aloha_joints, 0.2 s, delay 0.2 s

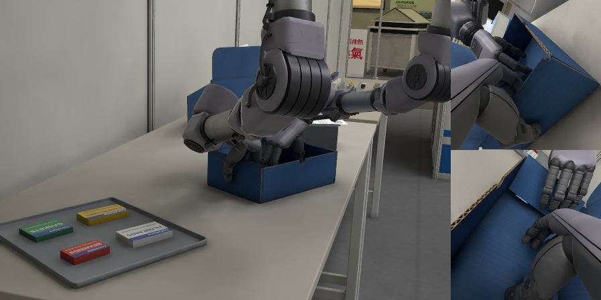R joints -2 -7 79 -150 83 77, 328 -19 836, 0 1 -100, -13 99 1, 70, tips 16 3 124, 24 88 125, 5 89 124, -15 89 122, -37 89 109. L joints -27 9 97 -120 49 70, 299 130 864, 40 -1 -92, -21 97 -11, 38, tips 15 -22 124, 23 -74 125, 5 -76 125, -13 -72 122, -33 -73 110. Torso joints 616. Base. Camera -808 824 1242, 83 -50 -24, -51 -86 3
[-0.464, 0.165, 1.700, -2.100, 0.859, 1.217, 0.40, 0.015, -0.022, 0.124, 0.023, -0.074, 0.125, 0.005, -0.076, 0.125, -0.013, -0.072, 0.122, -0.033, -0.073, 0.110, -0.042, -0.119, 1.372, -2.612, 1.448, 1.339, 0.73, 0.016, 0.003, 0.124, 0.024, 0.088, 0.125, 0.005, 0.089, 0.124, -0.015, 0.089, 0.122, -0.037, 0.089, 0.109, 0.616, 0.000, 0.000, 0.000]

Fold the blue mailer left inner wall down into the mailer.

[-0.500, 0.160, 1.589, -1.808, 0.776, 0.828, 0.16, 0.016, -0.030, 0.122, 0.023, -0.068, 0.124, 0.005, -0.071, 0.125, -0.013, -0.068, 0.122, -0.032, -0.068, 0.110, -0.043, -0.112, 1.332, -2.603, 1.412, 1.319, 0.71, 0.015, 0.006, 0.125, 0.024, 0.088, 0.126, 0.005, 0.089, 0.125, -0.015, 0.089, 0.122, -0.037, 0.089, 0.109, 0.615, 0.000, 0.000, 0.000]
